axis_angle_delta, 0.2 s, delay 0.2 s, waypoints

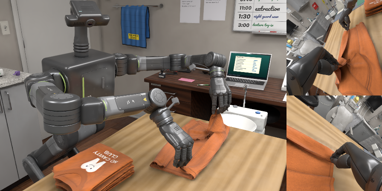R 560 -77 42, 4 -1 -100, 99 -13 4, 0, tips 17 49 122, 22 54 127, 8 51 127, -13 47 122, -27 49 109. L 558 225 113, 6 -8 -100, -54 84 -10, 0, tips 13 -41 123, 22 -48 125, 2 -48 125, -12 -47 122, -28 -49 109. Base. Camera 882 -752 543, -54 77 -34, 82 57 -2

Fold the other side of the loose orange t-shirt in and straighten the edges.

right position: -0.2 -0.5 -0.1; rotation: 0.03 -0.09 1.00 2.9; gripper: 0.1; thumb: 0.3 2.9 -1.7; index: -0.3 -2.5 -1.2; middle: -0.3 -1.2 -0.8; ring: 0.0 0.0 0.0; little: 0.0 0.1 0.0
left position: -2.7 -0.2 -1.5; rotation: -0.48 -0.29 -0.83 0.4; thumb: 0.7 -3.3 -1.8; index: -0.5 2.1 -1.1; middle: 0.3 1.1 -0.6; ring: 0.0 0.0 0.0; little: 0.0 0.0 0.0
base: 0.0 0.1 0.0
